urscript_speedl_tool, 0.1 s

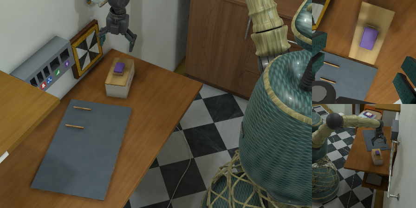R -165 910 1107, -11 99 1, 98 11 -18, 112. Camera 1142, 0 76 65, 100 0 0

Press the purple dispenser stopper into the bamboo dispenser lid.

halt
